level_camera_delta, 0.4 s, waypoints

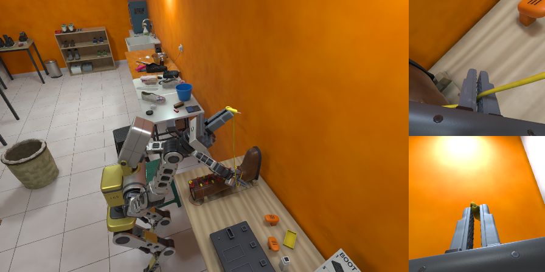R 58 328 520, 77 -64 1, 2 0 -100, 11. L 234 1128 945, 76 64 -5, -45 48 -76, 4. Base. Camera 1286, -1 61 79, 100 1 0

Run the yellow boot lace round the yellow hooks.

R500500500500500500489 L500500500500500500505 B500500500
